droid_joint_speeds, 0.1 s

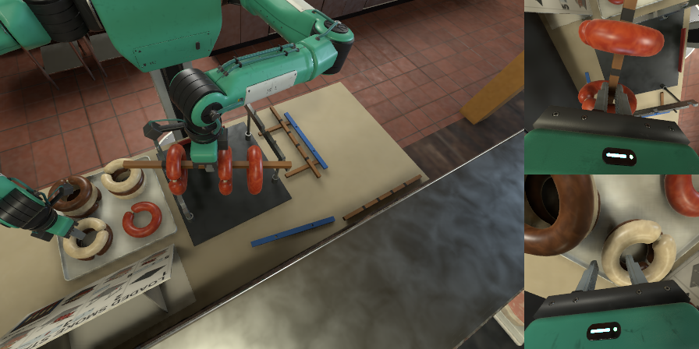R joints 88 78 -118 107 -100 61 74, 459 -489 59, 0 0 -100, 68 73 1, 50. L joints 92 10 -80 87 92 -100 -37, 572 -56 341, -1 -1 -100, -91 40 0, 13. Torso joints 684. Base. Camera 885 -121 864, -39 27 -88, 45 89 7

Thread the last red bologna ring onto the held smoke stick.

[0.16, 0.04, 0.18, 0.14, 0.21, 0.34, 0.00, 0.54, 0.00, 0.00, 0.00, -0.01, 0.00, 0.00, -0.01, 1.00, 0.000, 0.000, 0.000, 0.00]
